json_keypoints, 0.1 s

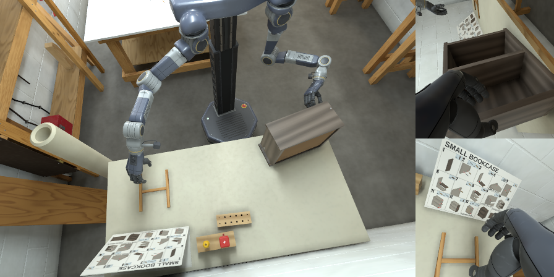R 534 -631 1076, 6 4 -100, 81 -59 3, 62, tips 14 8 124, 21 86 126, 4 85 126, -12 86 122, -28 87 109. L 463 320 964, 88 2 -48, -4 100 -4, 40, tips 15 -19 124, 21 -74 125, 4 -74 125, -13 -75 122, -28 -77 109. Base. Camera 892 -373 2031, -40 6 -91, 33 94 -8
{"right": {"points": [526.2, -636.3, 1195.6, 500.4, -606.8, 1074.9, 567.1, -655.1, 1076.9], "thumb": [14.5, 8.1, 124.1], "index": [21.5, 85.7, 125.7], "middle": [4.2, 85.3, 125.6], "ring": [-12.5, 86.0, 121.6], "little": [-27.5, 87.4, 108.9]}, "left": {"points": [357.7, 317.6, 1021.1, 461.9, 349.9, 962.8, 464.5, 289.7, 965.2], "thumb": [14.9, -19.1, 124.3], "index": [20.9, -74.4, 125.2], "middle": [4.2, -74.4, 124.9], "ring": [-12.7, -74.7, 121.8], "little": [-27.6, -76.7, 109.1]}, "base": [0.0, 0.0, 0.000]}

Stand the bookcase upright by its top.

{"right": {"points": [526.1, -636.2, 1195.7, 500.2, -606.8, 1075.0, 566.9, -655.1, 1077.1], "thumb": [14.6, 7.7, 124.7], "index": [21.4, 85.5, 125.7], "middle": [4.3, 85.2, 125.6], "ring": [-12.3, 86.4, 121.7]}, "left": {"points": [363.8, 318.1, 1003.9, 471.2, 349.6, 951.2, 472.2, 289.7, 951.5], "thumb": [15.0, -19.0, 124.3], "index": [20.9, -73.8, 125.2], "ring": [-12.8, -75.4, 121.8], "little": [-27.4, -76.5, 109.2]}, "base": [-0.1, 0.1, 0.000]}
